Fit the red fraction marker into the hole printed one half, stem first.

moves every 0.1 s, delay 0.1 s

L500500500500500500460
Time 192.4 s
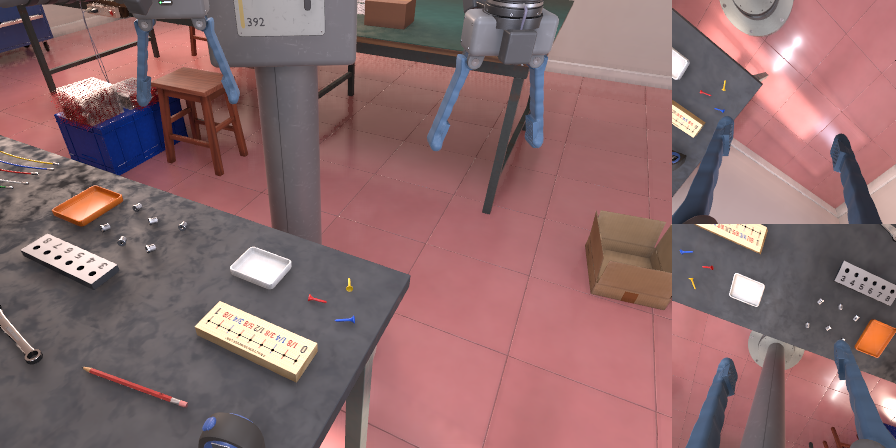C538 R442575422500600500400500494124e361531430 L551578391500600500600500506124e600528456

L492504499500497500460
L481510497500492500460
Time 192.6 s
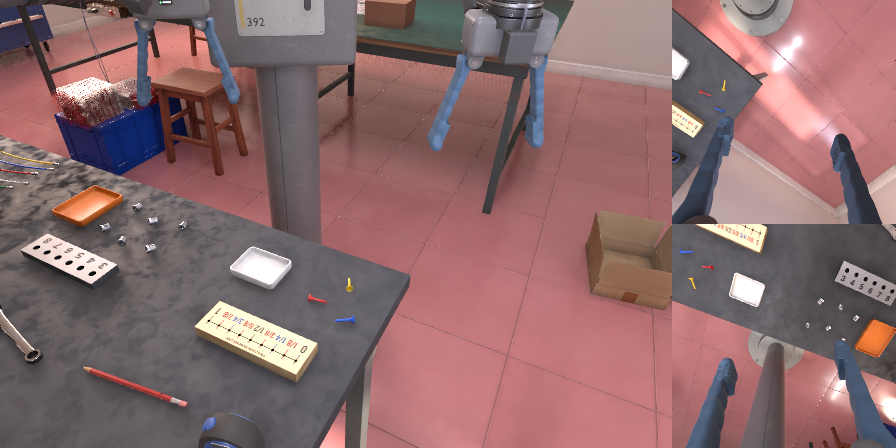C538 R442575422500600500400500494124e361531430 L551578391500600500600500507124e600528456

L465518494500485500500
L452526491499479500460
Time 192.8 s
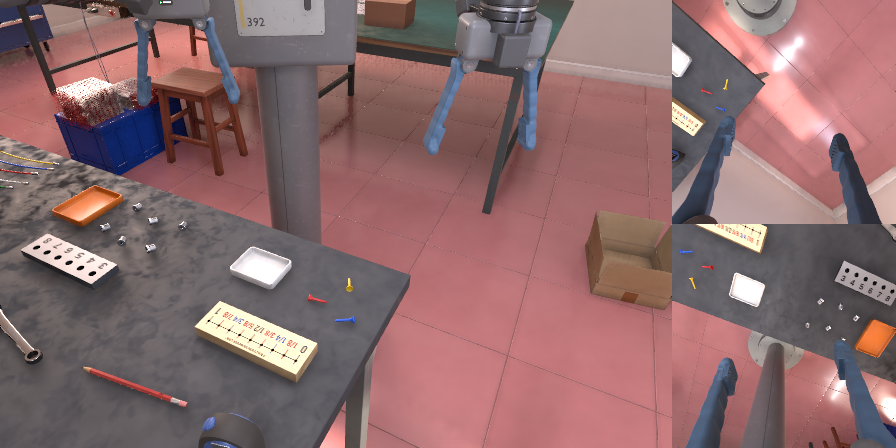C538 R442575422500600500400500494124e361531430 L546581390500600500599500513098e598528454

L443532490499474500460
L439536490499473500460
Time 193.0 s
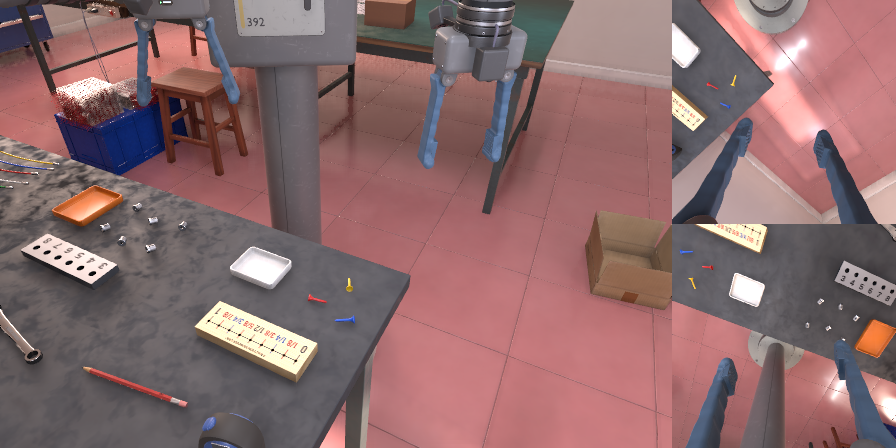C538 R442575422500600500400500494124e361531430 L536587388500600500596500530051e594528450

L438539490499472500460
L438540490498472500500
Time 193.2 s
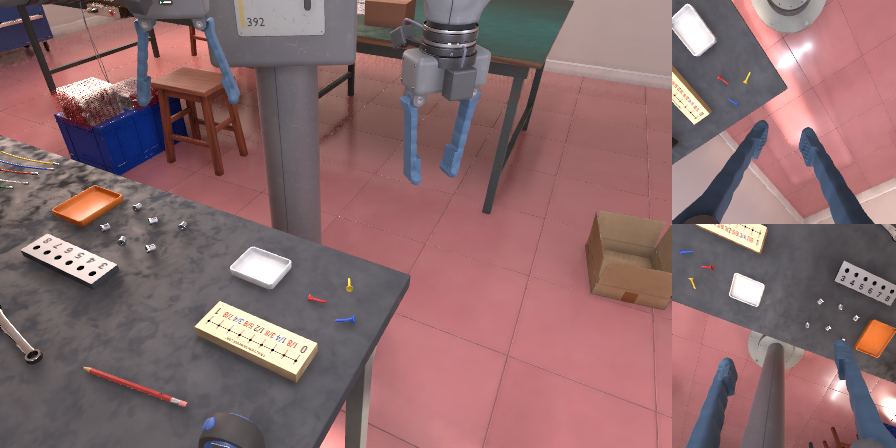C538 R442575422500600500400500494124e361531430 L528591387501600500592499540025e588529445

L439542490498472500500e459514469
L441544490498471500500e457516470
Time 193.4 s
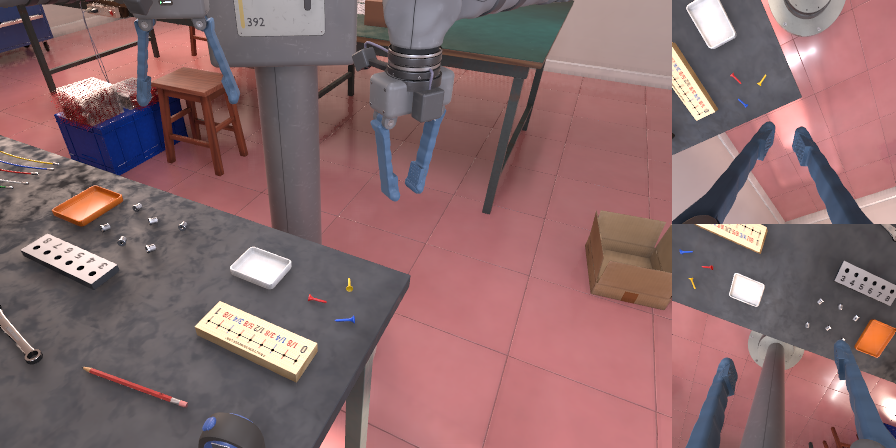C538 R442575422500600500400500494124e361531430 L516599385502600499582499557024e582531440

L442546490499470500500e455518472
L444548490499469500500e453519474
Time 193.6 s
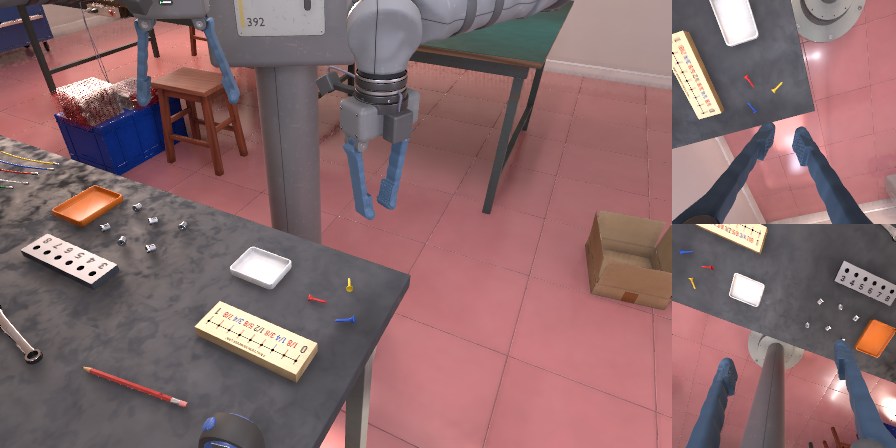C538 R442575422500600500400500494124e361531430 L510604384502600499575499566024e575533435

L447550491498468500500
L450553491498466500500
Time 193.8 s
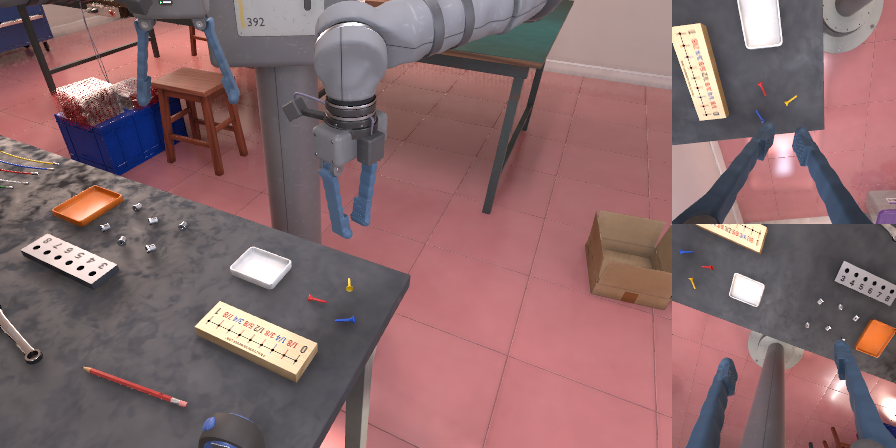C538 R442575422500600500400500494124e361531430 L501612382503600499563499578024e567536431

L458552492498466499500
L466549494498467499500
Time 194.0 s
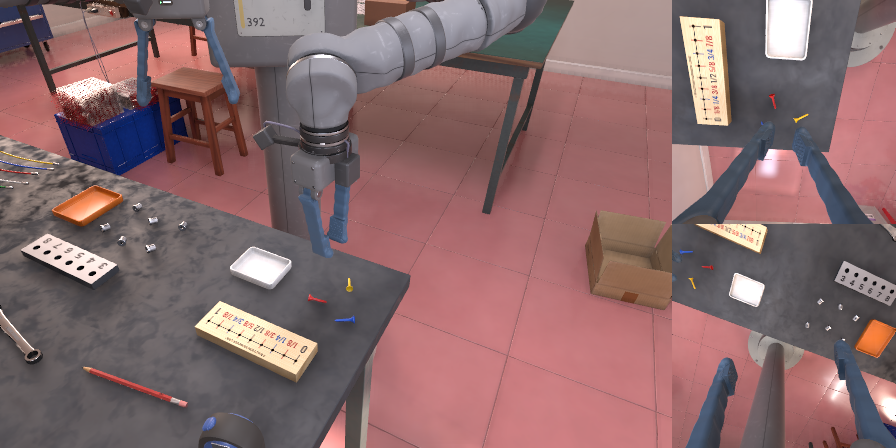C538 R442575422500600500400500494124e361531430 L494620381503600499547499588024e559540428

L477543496499473499500
L485537498499480500500
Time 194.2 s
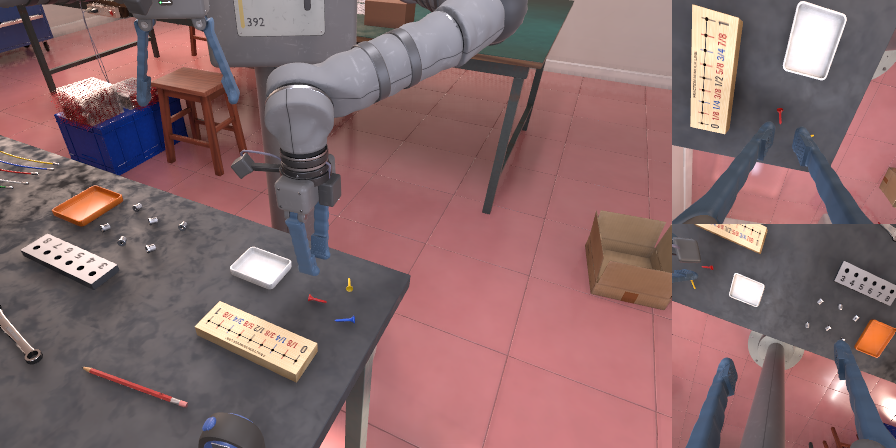C538 R442575422500600500400500494124e361531430 L489628380505600500532499595024e553543426

L492526498499488501500
L497516499
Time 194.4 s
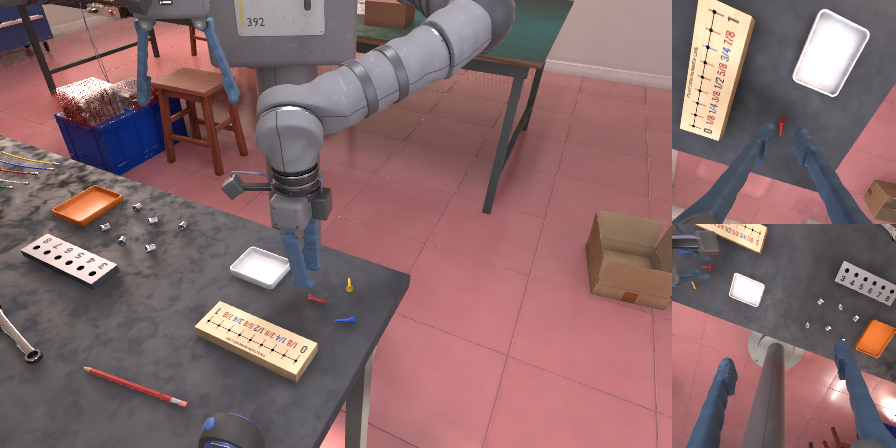C538 R442575422500600500400500494124e361531430 L487633380505600500523499597024e551545426

hold
L500502500499499500500
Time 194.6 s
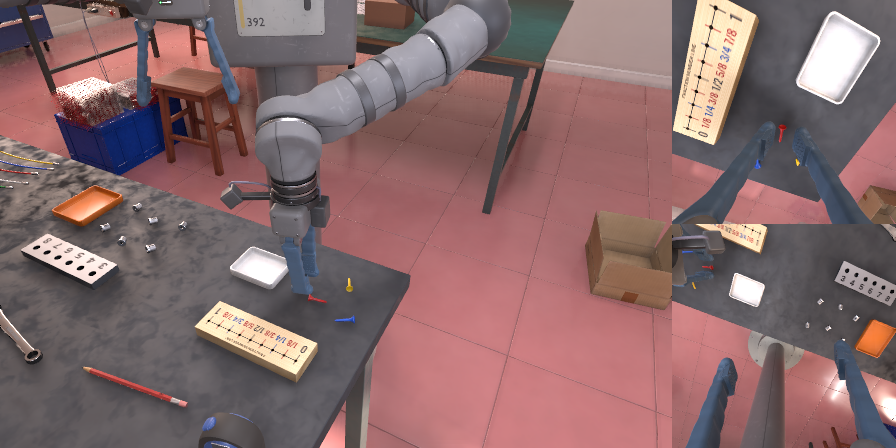C538 R442575422500600500400500494124e361531430 L487634380504600499522500598024e551546426

L500501500
hold
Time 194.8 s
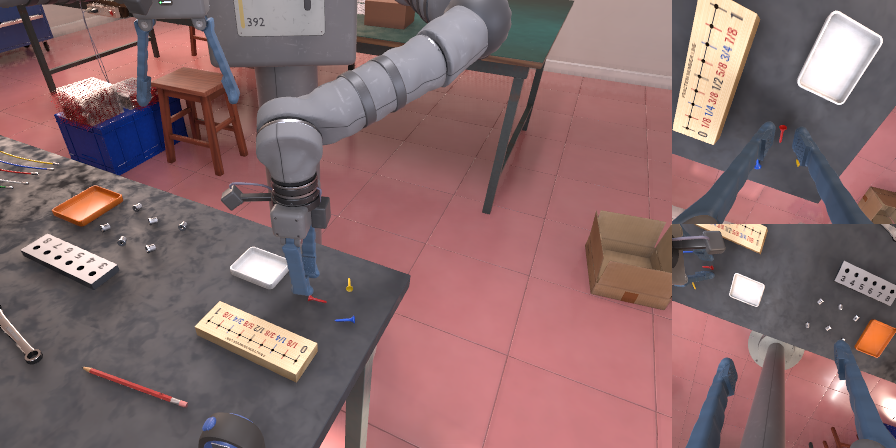C538 R442575422500600500400500494124e361531430 L487634380504600499521500598024e551546426

hold
L500504500
L500510499
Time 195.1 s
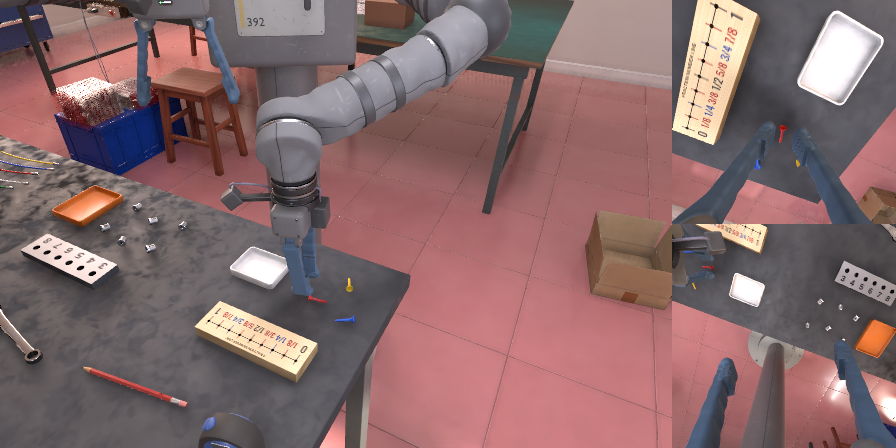C538 R442575422500600500400500494124e361531430 L487635380504600499521500598024e551546426

L499516499
L499519498
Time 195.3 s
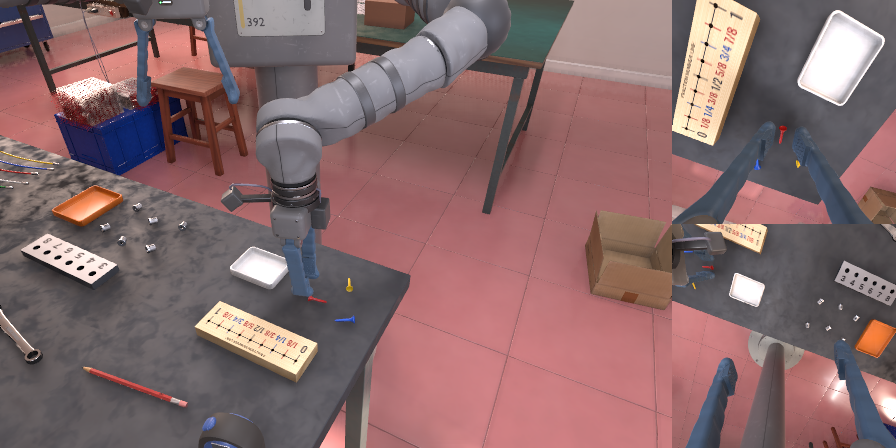C538 R442575422500600500400500494124e361531430 L487637380504600499521500598024e550548426

L499518499
L500516499
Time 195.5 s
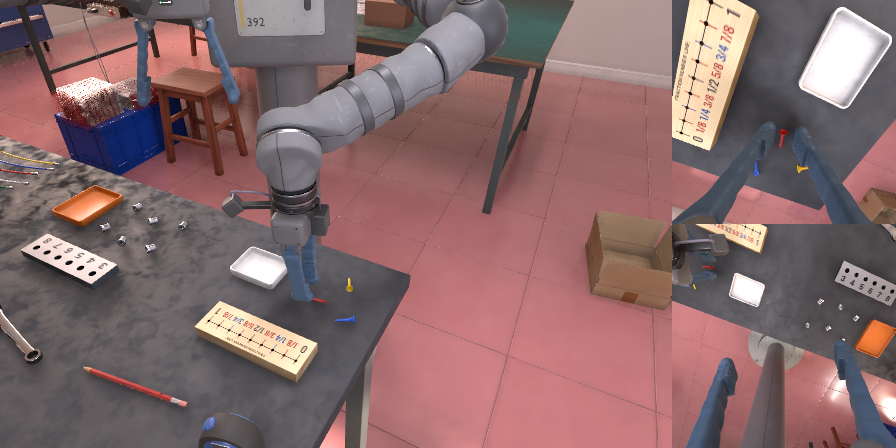C538 R442575422500600500400500494124e361531430 L487639380504600499521500598024e550550426

L500512500
L500509500
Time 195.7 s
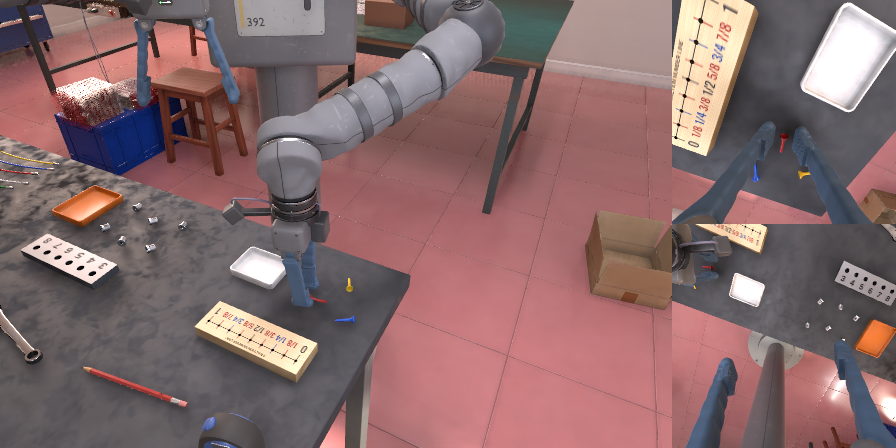C538 R442575422500600500400500494124e361531430 L487642380504600499521500598024e549551426

hold
hold
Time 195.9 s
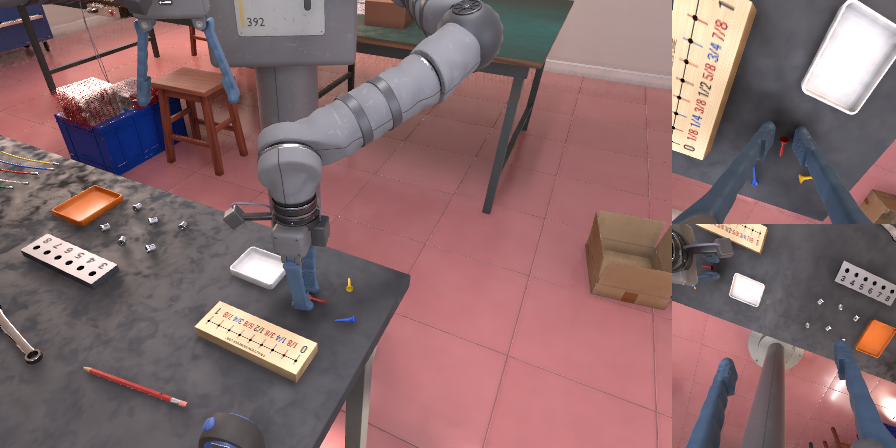C538 R442575422500600500400500494124e361531430 L487643380504600499521500598024e549552426

L500502500500500500485
hold
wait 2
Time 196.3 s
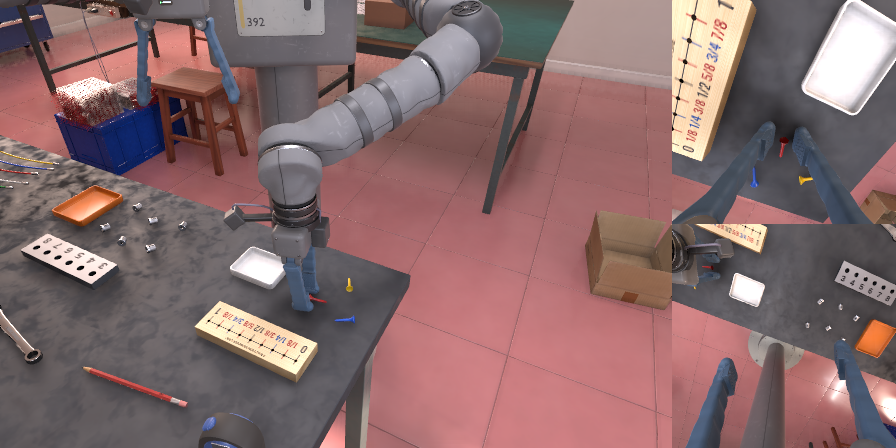C538 R442575422500600500400500494124e361531430 L487643379504600499521500598024e549552426

hold
hold
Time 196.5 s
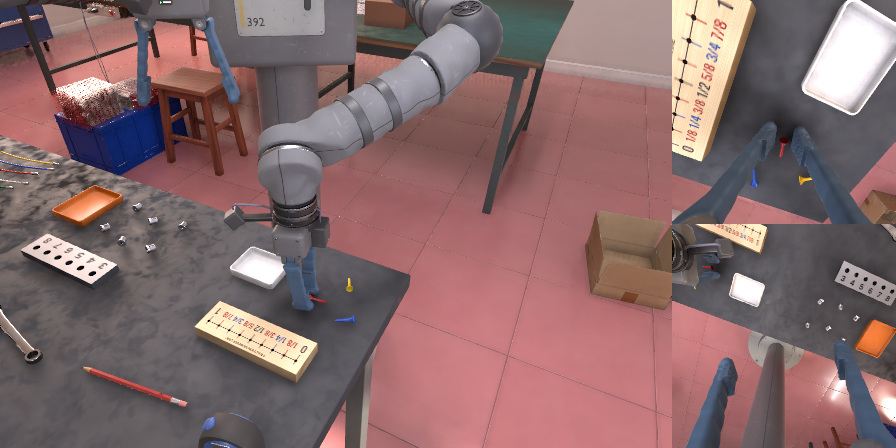C538 R442575422500600500400500494124e361531430 L487643379504600499521500598011e549552426

hold
L500500500500500500497
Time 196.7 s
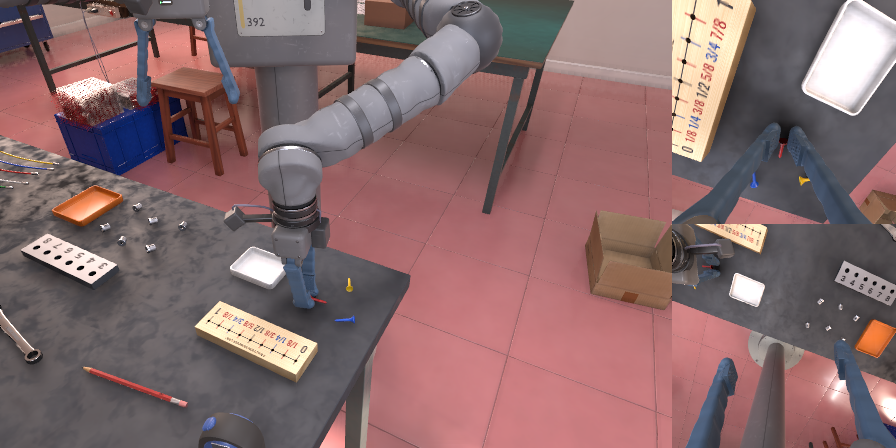C538 R442575422500600500400500494124e361531430 L487643380504600499521500598011e549552426

hold
hold
L499488499500499501500
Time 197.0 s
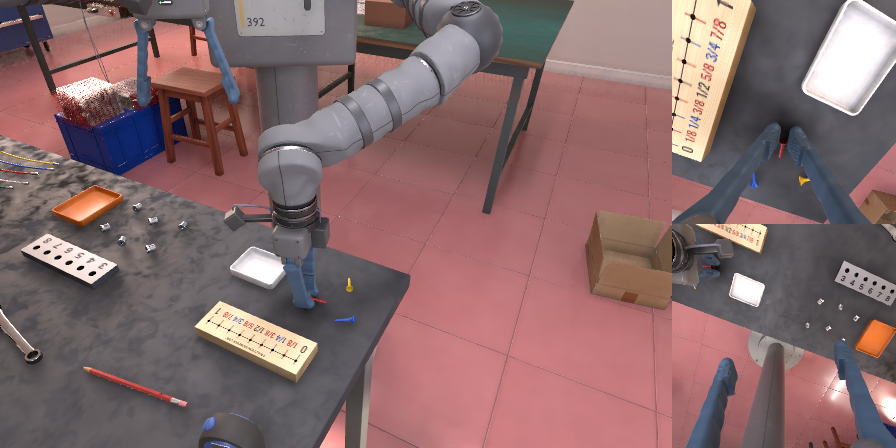C538 R442575422500600500400500494124e361531430 L487643380504600499521500598011e549552426

L498476498501498504500
L495465495502493511500
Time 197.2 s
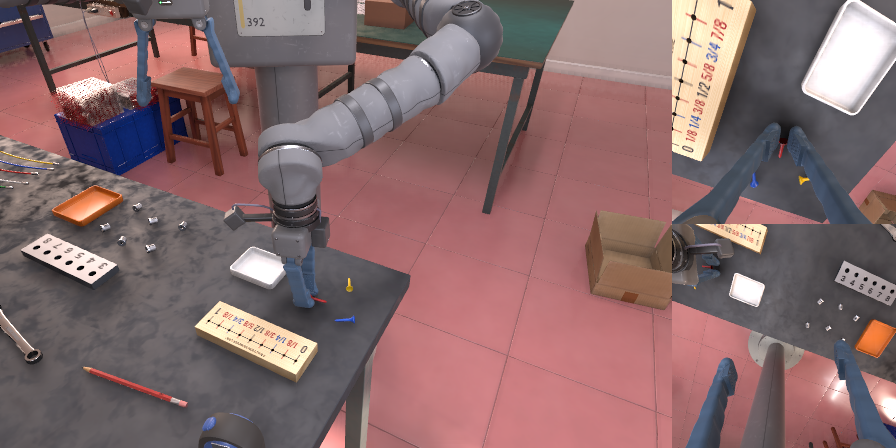C538 R442575422500600500400500494124e361531430 L487641379503600499520500598011e550551426

L492461493503487519500
L489464490503483524500
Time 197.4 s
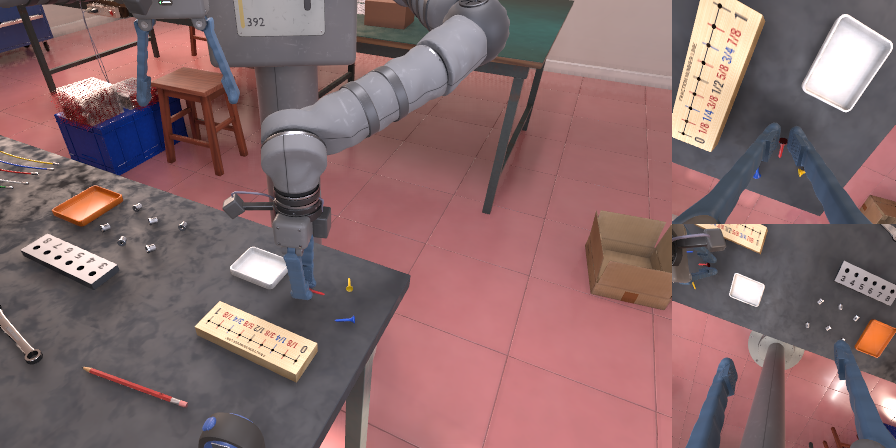C538 R442575422500600500400500494124e361531431 L486635378496600500515500599011e553549427

L487466488502481527500
L485471486501481528500
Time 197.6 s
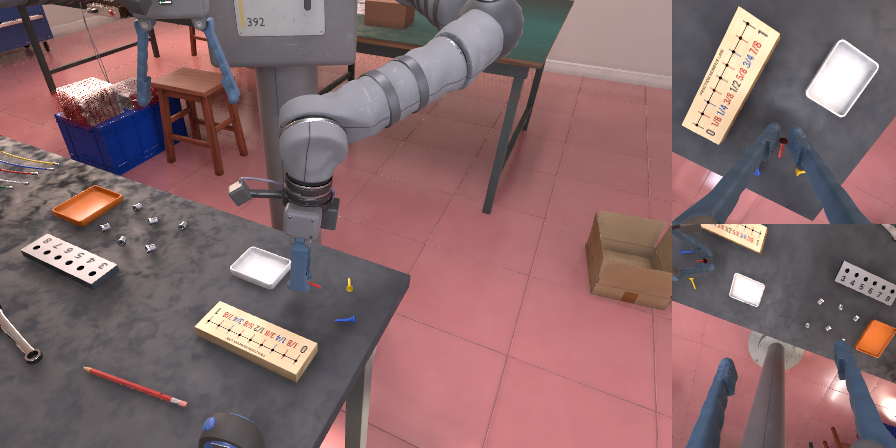C538 R442575422500600500400500494124e361531431 L484629377482598501505500600011e559548428

L485475483499481529500
L484479481498481529500
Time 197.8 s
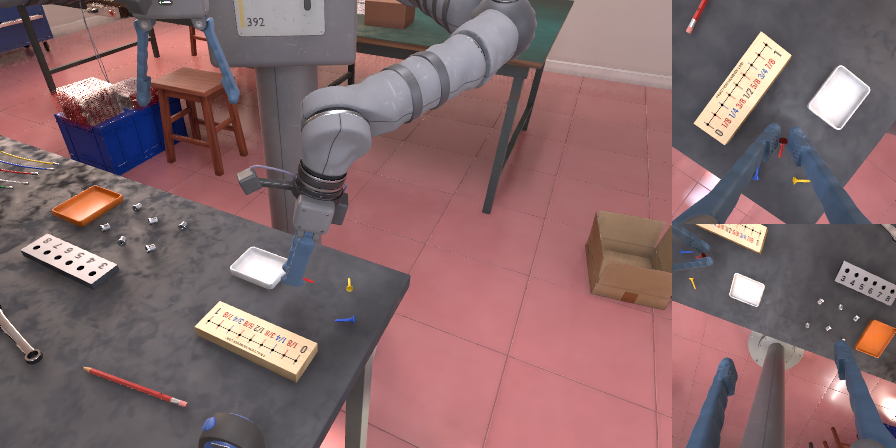C538 R442575422500600500400500494124e361531431 L481625375467594498495500600011e565550430

L483483479496480529500
L483487478495480529500
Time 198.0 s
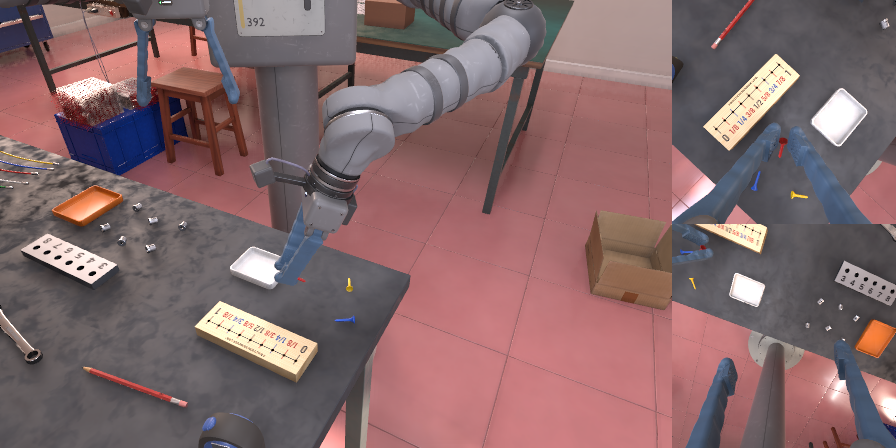C538 R442575422500600500400500494124e361531431 L479622371453588493484500599011e569554433

L483491478493480528500
L484495478491480528500
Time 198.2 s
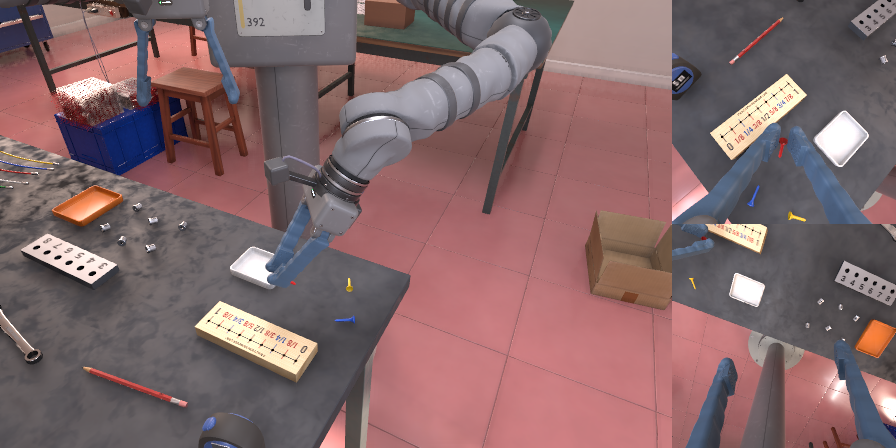C538 R442575422500600500400500494124e361531431 L476620368442580485474499596011e573558436

L484498478490480527500
L485502478488480527500
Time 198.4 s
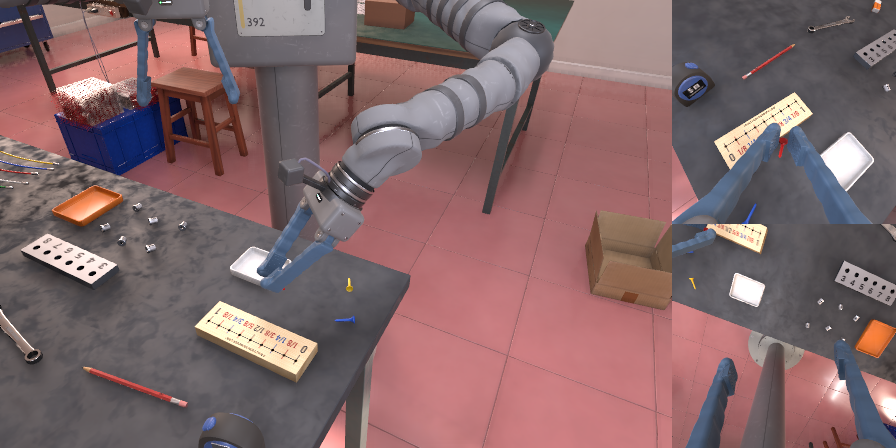C538 R442575422500600500400500494124e361531431 L473620364432567472461499592011e576564439

L485504479487481526500
L487507482486482524500e502550525
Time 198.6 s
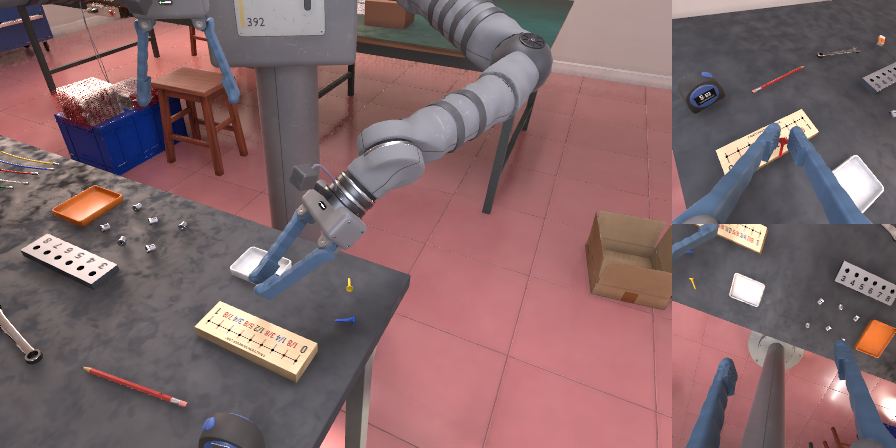C538 R442575422500600500400500494124e361531431 L471620361428559463454499589011e578570442

L487507486486484522500e492568533
L490509488486484520500e481582542
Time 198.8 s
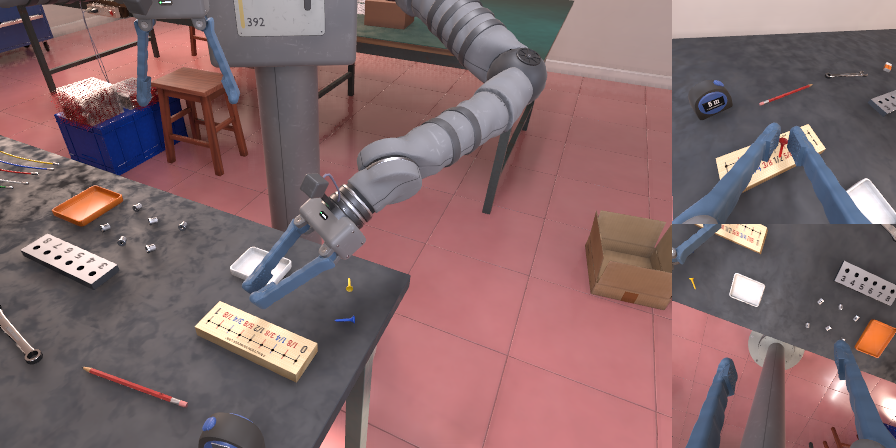C538 R442575422500600500400500494124e361531431 L468622358425544451445499583011e577578446

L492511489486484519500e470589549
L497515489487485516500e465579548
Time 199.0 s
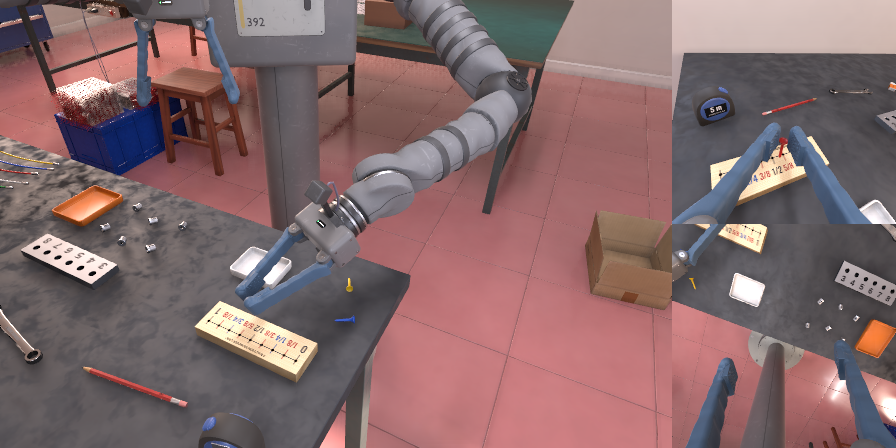C538 R442575422500600500400500494124e361531431 L467623356425532442438499579011e574591453

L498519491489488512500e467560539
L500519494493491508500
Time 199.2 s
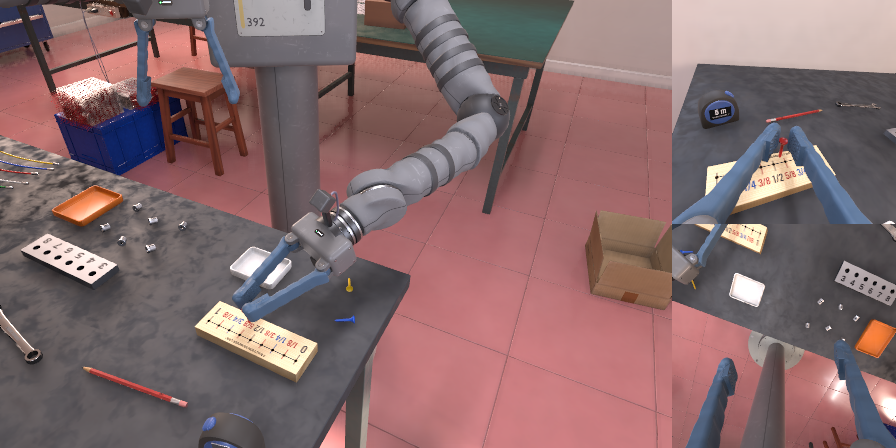C538 R442575422500600500400500494124e361531431 L467625355427524436434499575011e569602459

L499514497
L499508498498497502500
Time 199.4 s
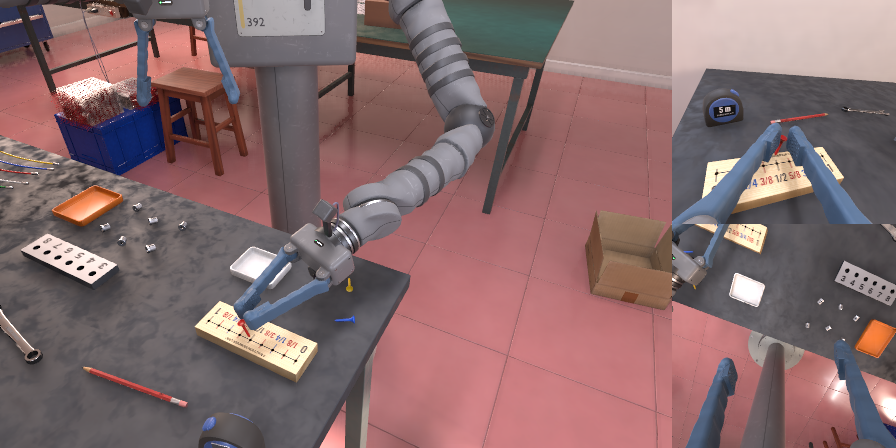C538 R442575422500600500400500494124e361531430 L467628354428522434432499573006e566606462

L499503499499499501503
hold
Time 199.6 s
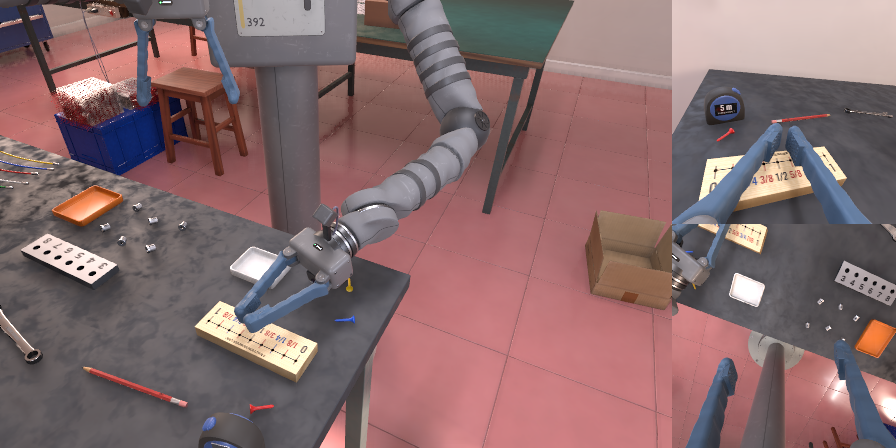C538 R442575422500600500400500494124e361531430 L466628354429521433431499573006e565607463

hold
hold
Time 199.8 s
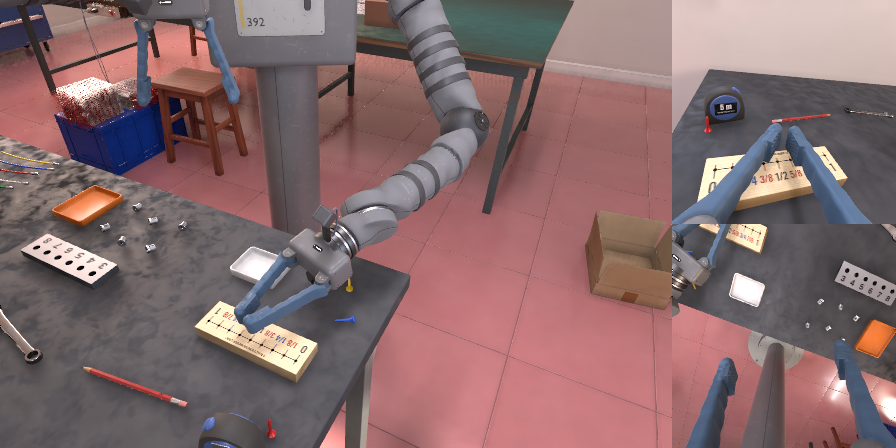C538 R442575422500600500400500494124e361531431 L466628354429520433431499573008e565607463

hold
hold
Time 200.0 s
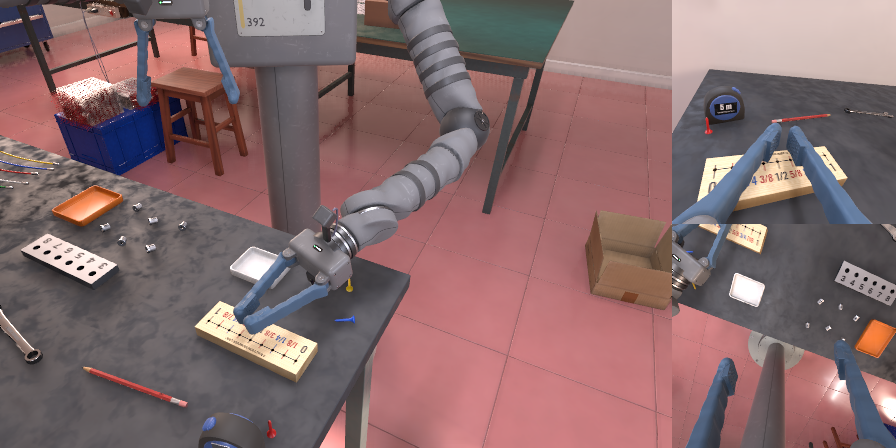C538 R442575422500600500400500494124e361531431 L466628354429520433431499573009e565607463

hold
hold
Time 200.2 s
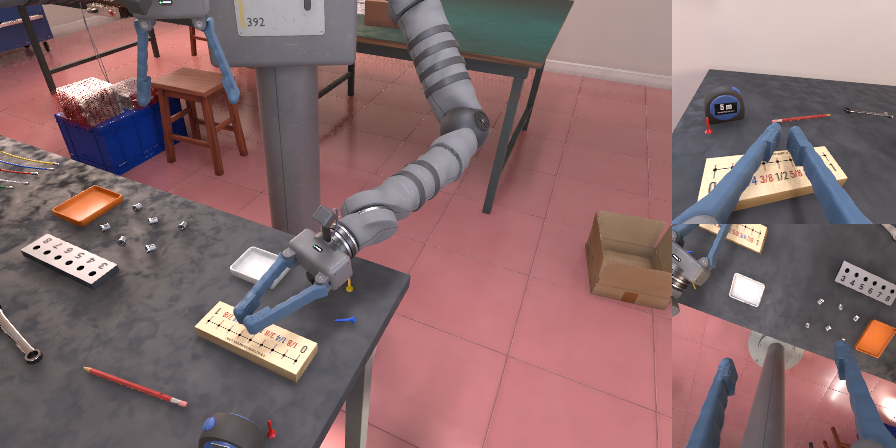C538 R442575422500600500400500494124e361531431 L466628354429520433431499573009e565607463

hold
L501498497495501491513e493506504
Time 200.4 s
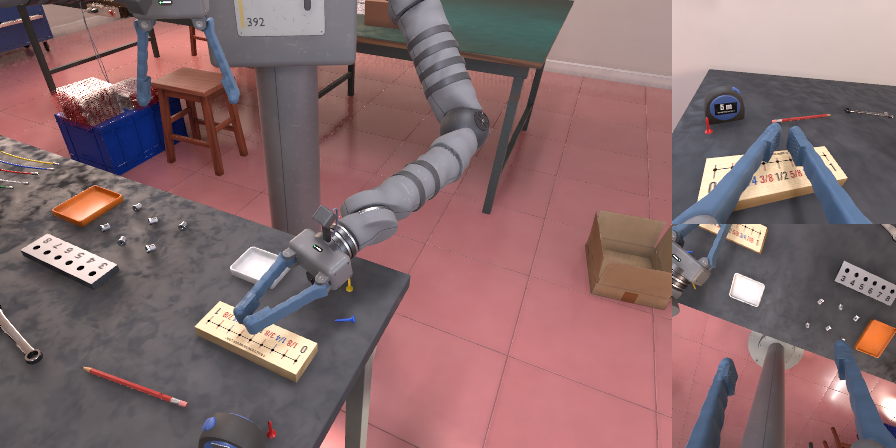C538 R442575422500600500400500494124e361531431 L466628354429520433431499573009e565607463

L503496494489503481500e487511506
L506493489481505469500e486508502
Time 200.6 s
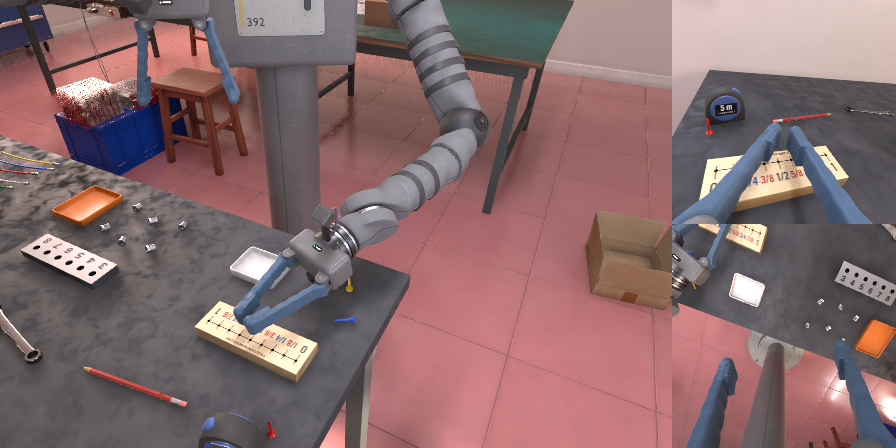C538 R442575422500600500400500494124e361531431 L466628354429523433432507573009e564608463

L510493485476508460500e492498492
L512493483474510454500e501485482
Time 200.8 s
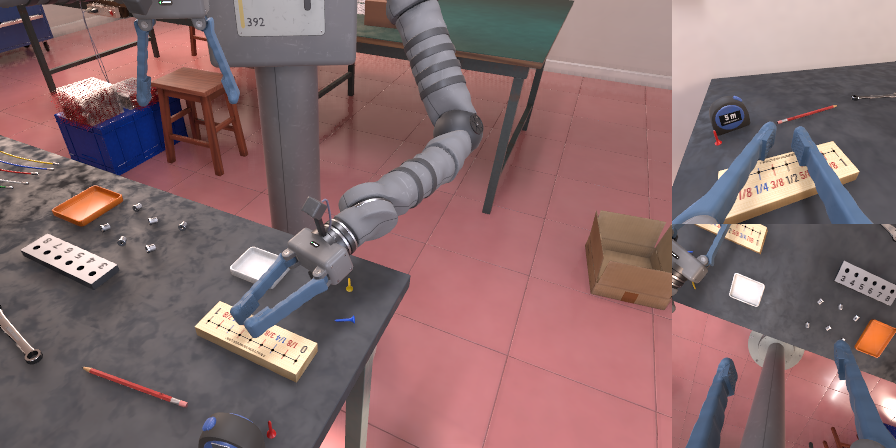C538 R442575422500600500400500494124e361531430 L468627351433529432441535573022e562609463

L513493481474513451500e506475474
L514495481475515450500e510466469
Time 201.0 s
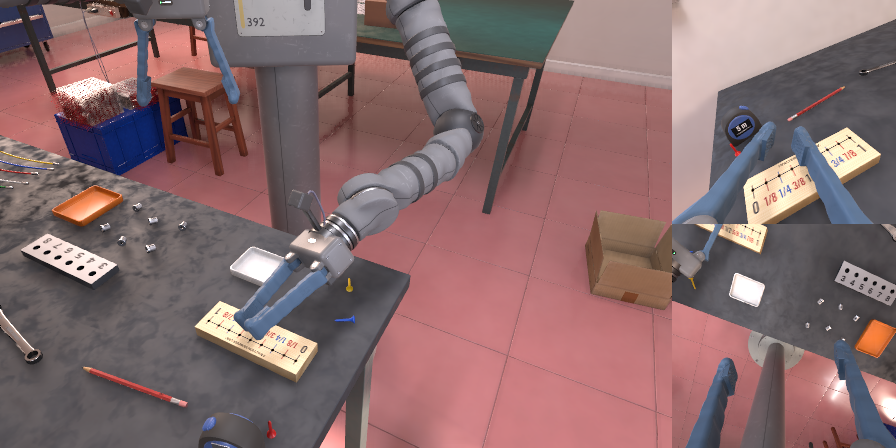C538 R442575422500600500400500494124e361531430 L469626349436535432454553571022e563605459

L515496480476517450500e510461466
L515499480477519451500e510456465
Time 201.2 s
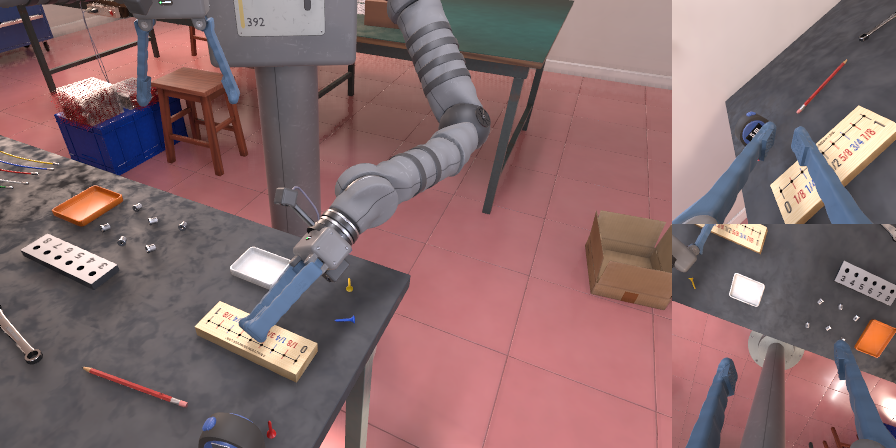C538 R442575422500600500400500494124e361531430 L472625345442544432483575563022e564600454

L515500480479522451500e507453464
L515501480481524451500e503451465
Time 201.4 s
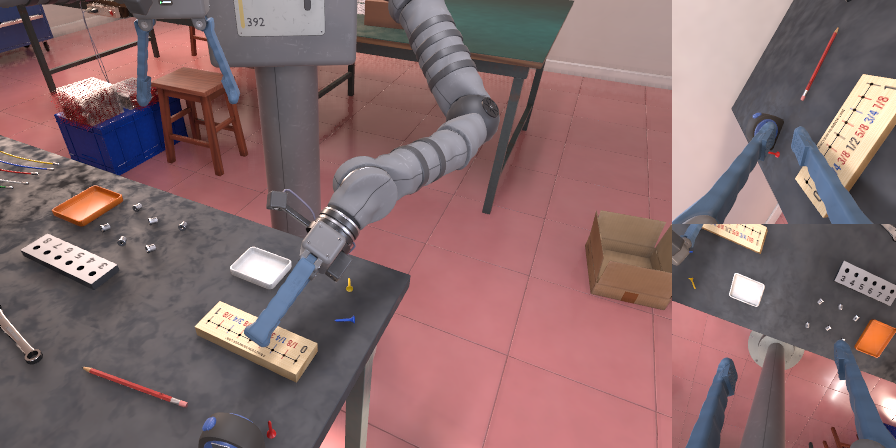C538 R442575422500600500400500494124e361531430 L474625342446551433511583554022e565593449

L515502480483526451500e498450466
L515504480484528452500e494451468
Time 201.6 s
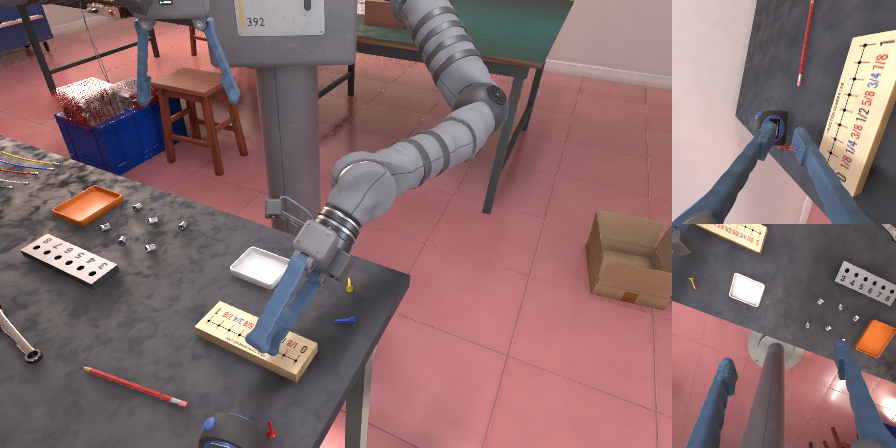C538 R442575422500600500400500494124e361531430 L476625340450556434533583545022e566586444

L513505481486530453500
L512507481487532454500
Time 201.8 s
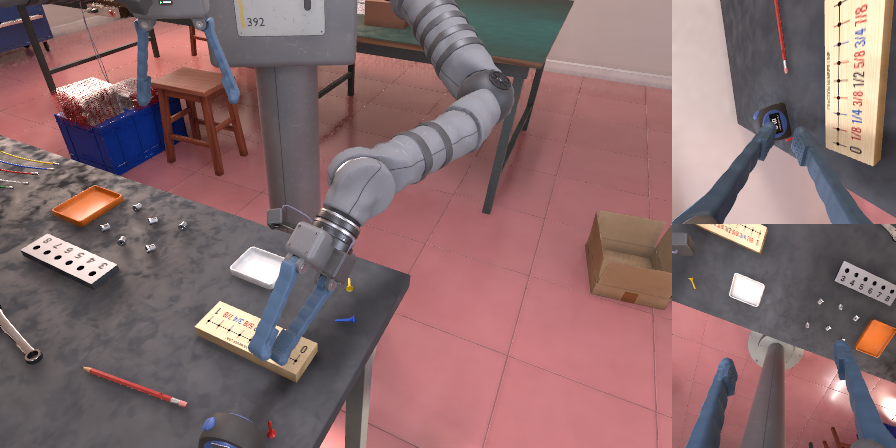C538 R442575422500600500400500494124e361531430 L478626336455563436559574531022e564578439

L511508482489534455500
L510509482489536456500
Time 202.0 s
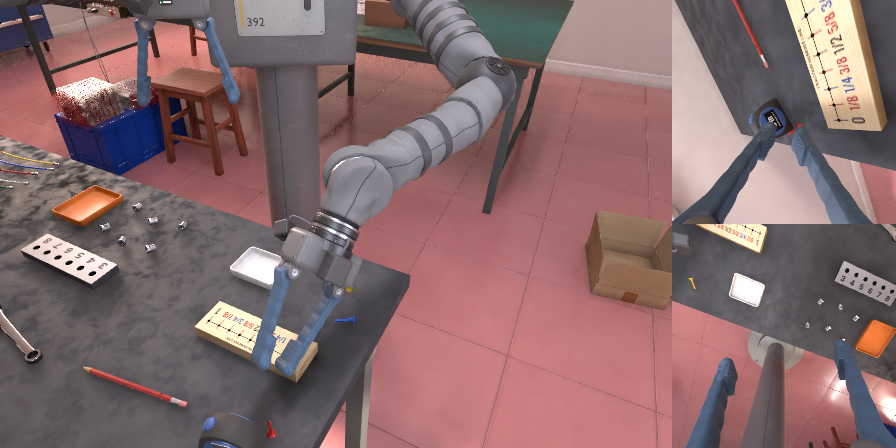C538 R442575422500600500400500494124e361531430 L480628334461569439580558514022e561572435

L508509483489537458500
L506510485488537461500
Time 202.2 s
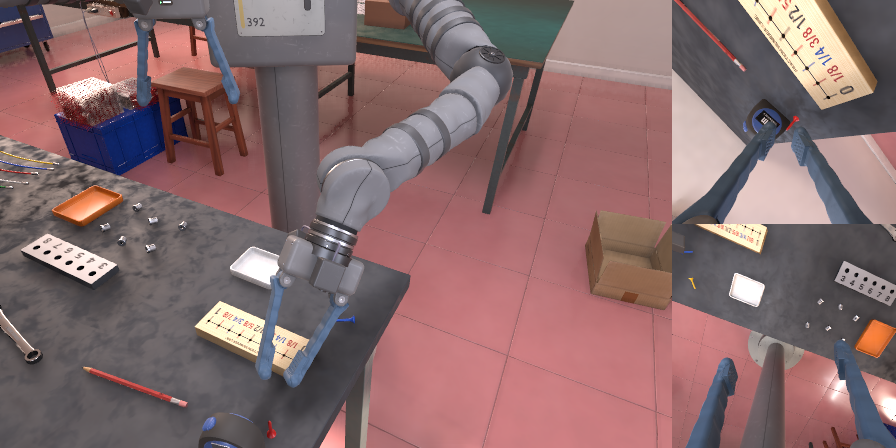C538 R442575422500600500400500494124e361531430 L481629330466575443594534489022e557568432

L504510486487534466500
L502510488488528474500
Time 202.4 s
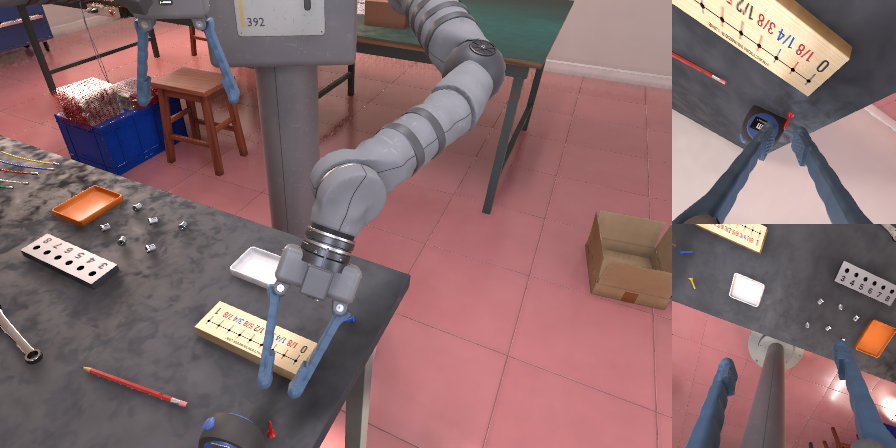C538 R442575422500600500400500494124e361531430 L482631328469576443595519474022e553566430

L499510489491521481500
L499507492494513489500
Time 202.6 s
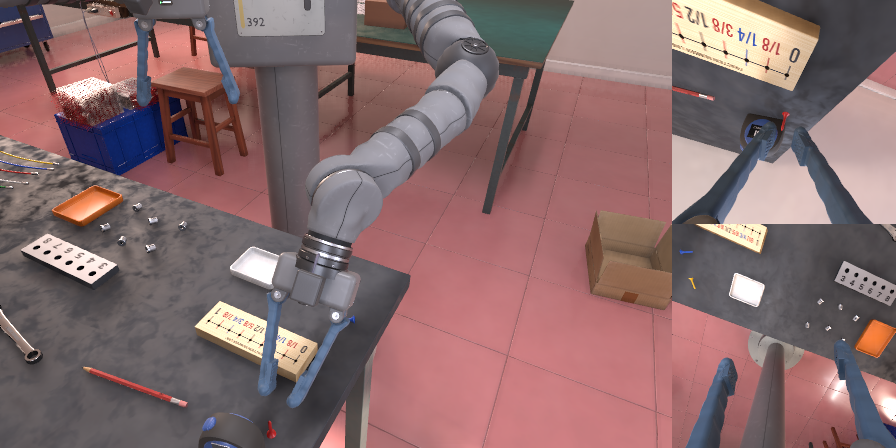C538 R442575422500600500400500494124e361531430 L482632327471577443592506460022e551566429

hold
hold
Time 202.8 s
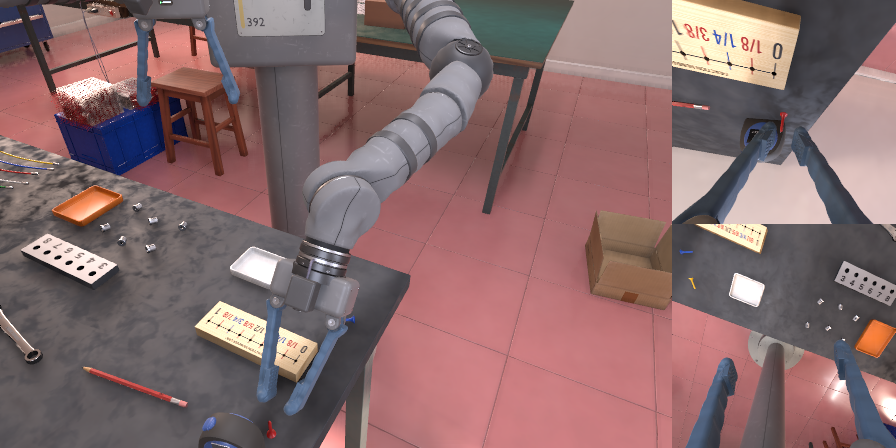C538 R442575422500600500400500494124e361531430 L482633326471577443589501455022e549566429

hold
hold
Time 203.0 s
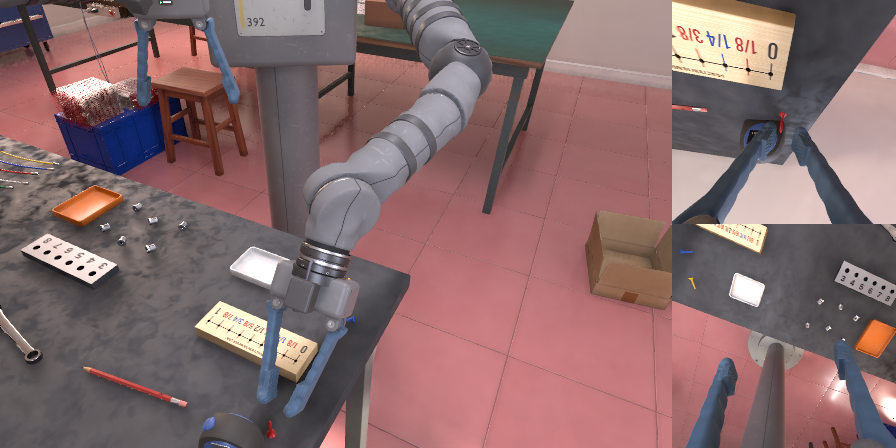C538 R442575422500600500400500494124e361531430 L482633326471576443589500455022e549566429

hold
L497506498
L495511495500499499500
